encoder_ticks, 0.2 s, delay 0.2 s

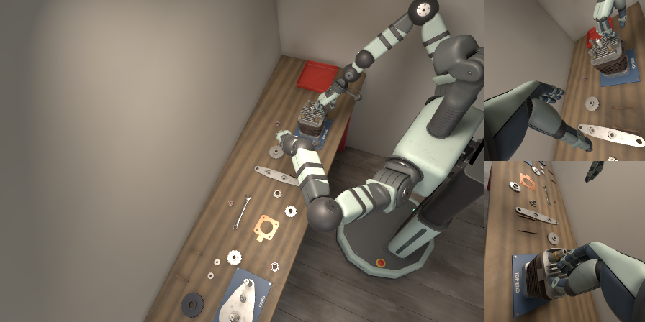R joints 133 24 40 118 16 -1 -54, 460 -43 193, -1 -1 -100, 58 81 -1, 18, tips 12 24 104, 17 54 106, 3 55 105, -10 56 102. L joints 157 55 32 124 40 -10 -55, 458 227 279, 1 -1 -100, -86 51 -1, 81, tips 13 10 103, 18 -89 104, 3 -89 105, -11 -90 102. Torso joints 776. Base. Camera 51 688 1393, 41 -24 -88, -76 -63 -18
3557,2326,2498,3389,2231,2039,1435,18,12,24,104,17,54,106,3,55,105,-10,56,102,3836,2678,2417,3459,2507,1938,1426,81,13,10,103,18,-89,104,3,-89,105,-11,-90,102,776,0,0,2048

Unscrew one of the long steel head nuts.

3521,2319,2476,3264,2208,1952,1384,18,12,24,105,17,54,106,3,54,105,-10,55,102,3831,2676,2418,3454,2505,1937,1424,81,13,10,103,18,-89,104,3,-89,105,-11,-90,102,776,0,0,2048
